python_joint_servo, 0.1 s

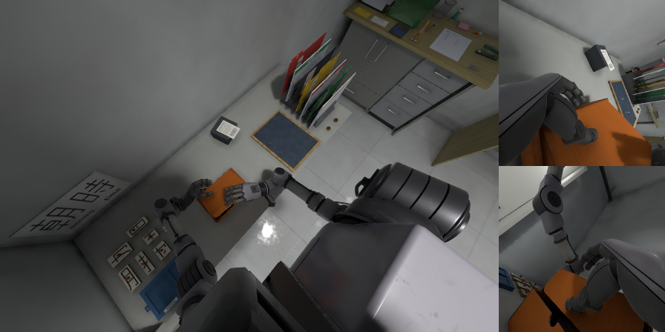R joints -20 7 91 121 -68 -118, 311 -43 143, 46 80 -39, 19 35 92, 68, tips 16 4 125, 24 87 125, 5 87 125, -14 87 121, -37 88 109. L joints 21 -6 53 60 -78 5, 447 -17 89, -55 -81 -20, -78 42 47, 57, tips 18 -9 124, 24 -81 125, 5 -81 125, -14 -82 122, -35 -81 110. Torso joints 616. Base. Camera 196 -38 901, 22 -23 -95, -73 -69 0
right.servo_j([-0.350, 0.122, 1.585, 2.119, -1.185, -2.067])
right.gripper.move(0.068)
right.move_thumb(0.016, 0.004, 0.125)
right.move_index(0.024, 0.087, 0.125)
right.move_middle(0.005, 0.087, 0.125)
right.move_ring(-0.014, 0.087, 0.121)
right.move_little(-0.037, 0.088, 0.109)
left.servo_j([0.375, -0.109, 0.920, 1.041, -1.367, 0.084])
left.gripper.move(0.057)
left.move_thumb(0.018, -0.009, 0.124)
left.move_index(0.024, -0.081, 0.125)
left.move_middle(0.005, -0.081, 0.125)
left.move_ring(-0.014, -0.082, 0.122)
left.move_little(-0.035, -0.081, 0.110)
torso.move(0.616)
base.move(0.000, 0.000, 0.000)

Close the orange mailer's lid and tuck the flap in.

right.servo_j([-0.335, 0.116, 1.534, 2.124, -1.208, -2.104])
right.gripper.move(0.066)
right.move_thumb(0.012, 0.006, 0.124)
right.move_index(0.024, 0.088, 0.125)
right.move_middle(0.005, 0.088, 0.125)
right.move_ring(-0.015, 0.087, 0.121)
right.move_little(-0.036, 0.088, 0.110)
left.servo_j([0.389, -0.105, 0.874, 1.052, -1.345, 0.044])
left.gripper.move(0.042)
left.move_thumb(0.011, -0.016, 0.124)
left.move_index(0.023, -0.080, 0.125)
left.move_middle(0.005, -0.081, 0.124)
left.move_little(-0.035, -0.082, 0.110)
